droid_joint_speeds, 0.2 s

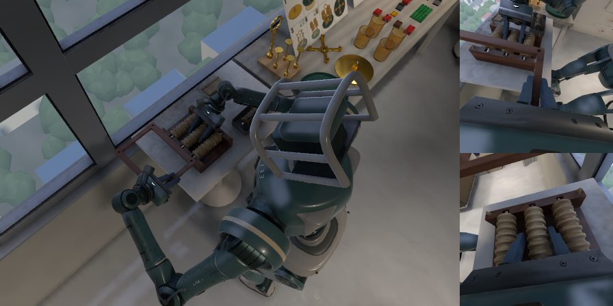R joints 24 30 -28 102 -105 73 -48, 460 -84 810, 14 75 -65, 98 -18 0, 48. L joints 23 37 -17 108 98 -92 119, 391 131 888, -14 -81 -56, -98 18 -1, 16. Torso joints 337. Base. Camera 10 431 1977, 23 -40 -89, -83 -56 4

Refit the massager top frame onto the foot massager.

[0.14, 0.00, 0.10, 0.17, 0.03, 0.22, 0.24, 0.57, 0.01, -0.05, -0.06, 0.06, -0.06, 0.05, 0.08, 1.00, -0.001, 0.000, 0.000, 0.00]
